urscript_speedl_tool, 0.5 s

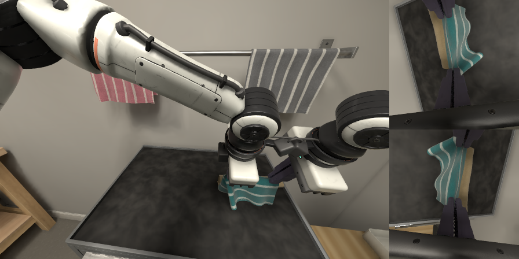R 233 303 268, 0 90 43, 11 -42 90, 3. L 111 303 281, 10 90 41, -10 42 -90, 2. Base. Head 15 28. Camera 1399, 0 47 88, 100 0 0

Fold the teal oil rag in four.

speedl(in_tool([-0.008, -0.104, 0.019, 0.06, 0.00, 0.00]), a=5) # right
rq_move(248) # right
speedl(in_tool([0.006, 0.104, 0.020, -0.07, 0.00, 0.01]), a=5) # left
rq_move(248) # left
set_base([0.000, 0.000, 0.000])
set_head([0.00, 0.00])
